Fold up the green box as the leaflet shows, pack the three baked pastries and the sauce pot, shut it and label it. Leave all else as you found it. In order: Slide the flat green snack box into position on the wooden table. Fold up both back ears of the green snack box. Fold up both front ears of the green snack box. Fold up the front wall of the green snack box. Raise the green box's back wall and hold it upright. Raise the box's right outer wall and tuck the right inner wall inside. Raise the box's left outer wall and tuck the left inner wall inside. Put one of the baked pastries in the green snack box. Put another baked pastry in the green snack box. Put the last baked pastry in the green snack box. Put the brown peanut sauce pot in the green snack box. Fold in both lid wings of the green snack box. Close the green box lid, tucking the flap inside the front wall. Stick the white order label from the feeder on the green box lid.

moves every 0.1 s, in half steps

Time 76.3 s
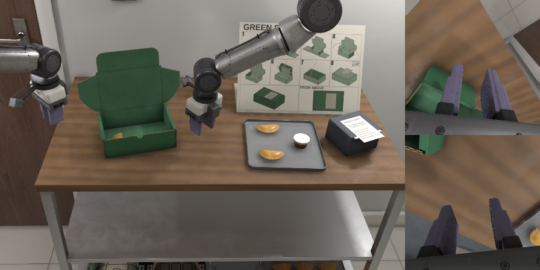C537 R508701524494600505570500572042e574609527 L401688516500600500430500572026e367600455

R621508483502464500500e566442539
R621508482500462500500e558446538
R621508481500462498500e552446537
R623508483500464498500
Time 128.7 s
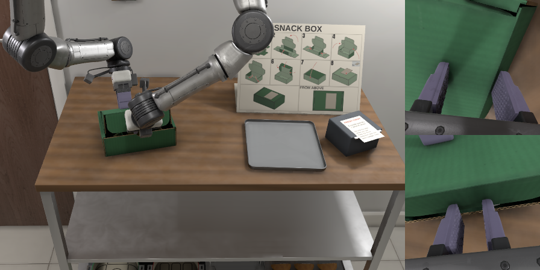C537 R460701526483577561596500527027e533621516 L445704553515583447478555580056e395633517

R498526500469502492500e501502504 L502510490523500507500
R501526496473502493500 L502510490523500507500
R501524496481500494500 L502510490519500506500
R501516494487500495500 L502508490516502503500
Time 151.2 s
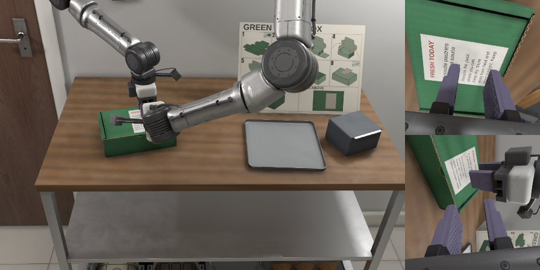C537 R469682510477550583486413548035e548614464 L463696541500600500527500404037e403622589

L534434521
R503500501500500500500 L531442519
R502500499 L526452515
L522464512
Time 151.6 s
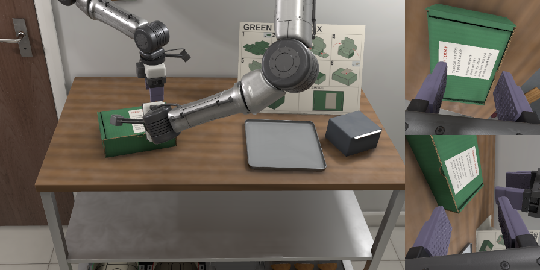C537 R469682510477550583486414548060e548614464 L470683545500600500527500404060e406620594

L514476508
L508486505
L502494503
L501498502
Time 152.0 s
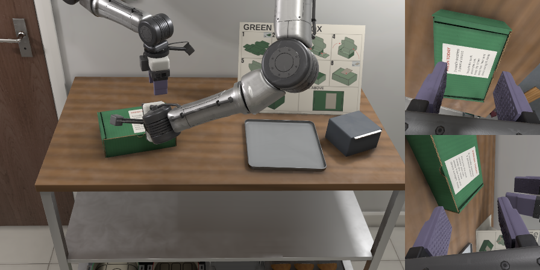C537 R469682510477550583486414548060e548614464 L472679546500600500527500404060e408620595

hold
hold
hold
hold
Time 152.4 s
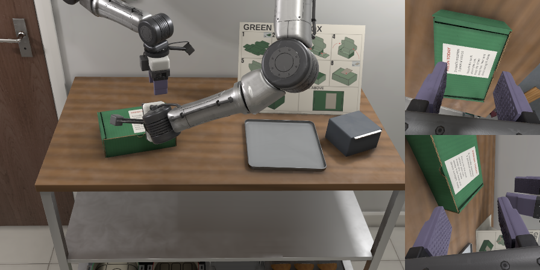C537 R469682510477550583486414548060e548614464 L472679546500600500527500404060e408620595

hold
hold
hold
hold
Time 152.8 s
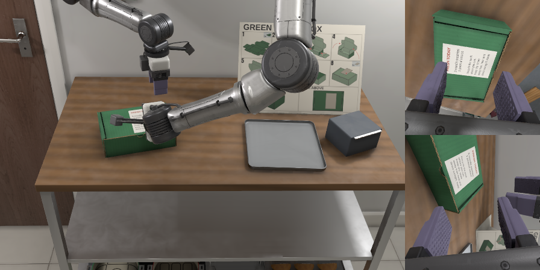C537 R469682510477550583486414548060e548614464 L472679546500600500527500404060e408620595

done
